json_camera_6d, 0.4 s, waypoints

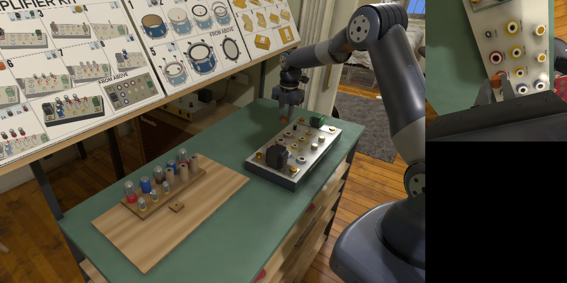R 283 -93 1065, 3 84 54, 78 31 -54, 23. Base. Camera 647, -2 -84 -54
{"arm": {"position": [0.283, -0.093, 1.065], "rotation": [0.624, -0.437, 0.648, 0.781, 0.314, -0.540], "gripper": 0.023}, "base": [0.000, 0.000, 0.000]}

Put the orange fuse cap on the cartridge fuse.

{"arm": {"position": [0.348, -0.111, 1.132], "rotation": [0.070, -0.536, 0.841, 0.997, 0.020, -0.071], "gripper": 0.010}, "base": [0.000, 0.000, 0.000]}
